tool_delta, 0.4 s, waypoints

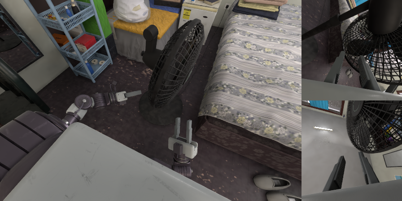R 130 453 210, 0 -68 74, -74 49 46, 38. L -63 579 441, 91 16 39, 36 -77 -53, 38. Camera 1160, 0 83 55, 100 0 0

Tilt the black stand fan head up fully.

R525522470500500500500 L472465507500500500500
